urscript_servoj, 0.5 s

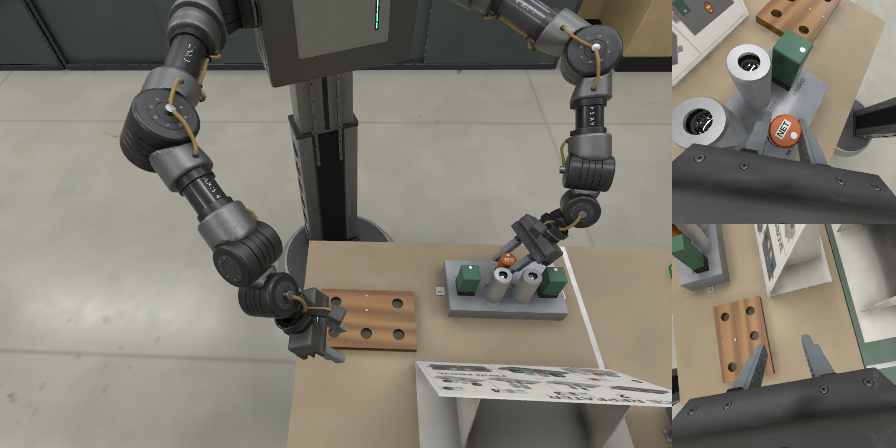R joints 90 25 -126 62 -27 28 -106, 693 -202 183, 18 47 -86, 94 -35 0, 49. L joints 77 33 -125 62 -19 39 -133, 593 239 85, -1 -64 -77, -100 1 0, 35. Torso joints 919. Camera 1013 -280 967, -60 16 -79, 30 95 -4
servoj([1.5775, 0.4299, -2.2053, 1.0820, -0.4674, 0.4820, -1.8413]) # right
rq_move(142) # right
servoj([1.3491, 0.5744, -2.1852, 1.0904, -0.3285, 0.6741, -2.3128]) # left
rq_move(174) # left
set_torso([0.919])

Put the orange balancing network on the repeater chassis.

servoj([1.5745, 0.4253, -2.2064, 1.0711, -0.4670, 0.4886, -1.8424]) # right
servoj([1.3229, 0.5562, -2.1835, 1.0525, -0.3163, 0.6842, -2.3170]) # left
rq_move(196) # left
